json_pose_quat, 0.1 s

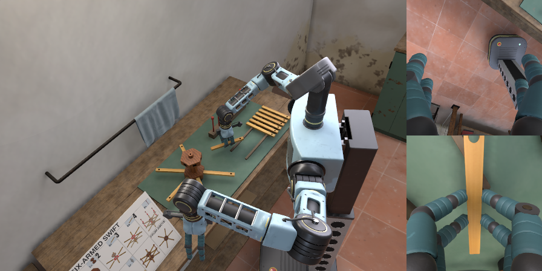R 424 -316 69, 0 0 -100, -49 87 0, 11, tips 19 -14 130, 19 14 130, -19 14 130, -19 -14 130. L 390 419 482, 0 0 -100, 0 -100 0, 112, tips 19 66 131, 19 -66 131, -19 -66 131, -19 66 131. Base. Camera 199 839 1404, 20 -65 -73, -98 -17 -11
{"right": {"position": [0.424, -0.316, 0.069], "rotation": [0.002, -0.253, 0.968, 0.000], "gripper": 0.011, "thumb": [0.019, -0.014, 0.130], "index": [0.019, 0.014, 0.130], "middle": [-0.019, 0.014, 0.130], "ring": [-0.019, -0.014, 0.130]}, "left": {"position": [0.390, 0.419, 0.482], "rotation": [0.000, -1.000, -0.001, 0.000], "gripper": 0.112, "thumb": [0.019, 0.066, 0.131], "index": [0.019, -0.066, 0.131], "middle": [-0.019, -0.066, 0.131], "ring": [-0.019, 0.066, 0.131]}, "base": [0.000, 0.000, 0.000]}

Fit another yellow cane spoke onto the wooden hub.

{"right": {"position": [0.454, -0.292, 0.069], "rotation": [0.001, -0.352, 0.936, 0.000], "gripper": 0.000, "thumb": [0.019, 0.008, 0.119], "index": [0.019, -0.019, 0.109], "middle": [-0.019, -0.018, 0.111], "ring": [-0.019, 0.018, 0.111]}}
